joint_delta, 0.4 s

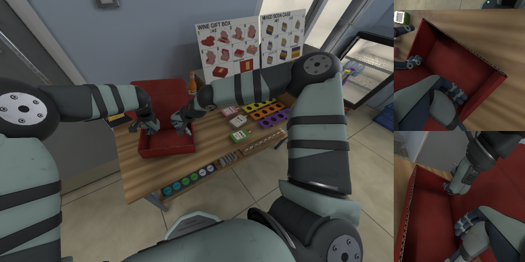R joints 126 25 53 110 37 5 -38, 514 -50 898, 0 0 -100, 84 54 0, 62, tips 7 -26 95, 15 53 105, 4 45 106, -10 46 102. L joints 132 -4 31 85 32 -34 -98, 547 99 886, 25 62 -74, 0 77 64, 56, tips -2 23 95, 18 -46 105, 4 -46 105, -11 -46 102. Torso joints 640. Base. Camera 127 -22 1366, 59 -17 -79, -28 -96 0

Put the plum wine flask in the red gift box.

R509506500506501494496499t500500500i500499500m500500500r500501500 L506512503504495493496498t498501499i501500500m500500500r500500500 B500500500
